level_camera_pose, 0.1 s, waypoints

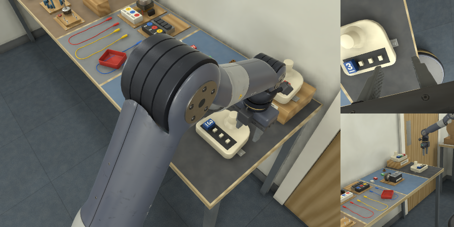R 181 642 434, 0 100 0, 63 0 -77, 50. Base. Camera 790, -5 78 62, 100 6 0
R545660359500600500563500423050 B500500500

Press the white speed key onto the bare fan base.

R545660359500600500563500422050 B522588500
